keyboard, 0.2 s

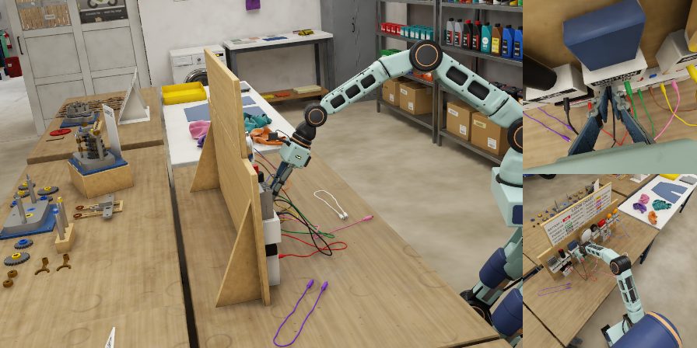R -34 648 1565, -55 83 -11, -19 0 98, 10. Base. Camera 855, -3 34 94, 100 10 0

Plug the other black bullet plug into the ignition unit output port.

> d6 f1 w1 x10
